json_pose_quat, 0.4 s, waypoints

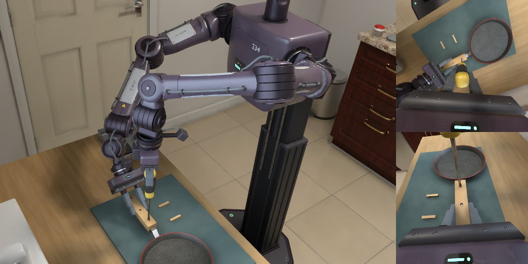R 564 91 55, -8 73 -68, 99 10 0, 30. L 556 153 240, 0 0 -100, 42 91 0, 29. Base. Camera 925 927 1042, -45 -67 -60, -86 51 7
{"right": {"position": [0.564, 0.091, 0.055], "rotation": [0.297, -0.614, -0.681, -0.267], "gripper": 0.030}, "left": {"position": [0.556, 0.153, 0.240], "rotation": [0.001, -0.215, -0.977, 0.002], "gripper": 0.029}, "base": [0.000, 0.000, 0.000]}

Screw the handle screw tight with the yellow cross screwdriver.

{"right": {"rotation": [0.296, -0.614, -0.681, -0.268], "gripper": 0.000}, "left": {"position": [0.558, 0.154, 0.238], "rotation": [0.002, -0.632, -0.775, 0.003], "gripper": 0.000}}
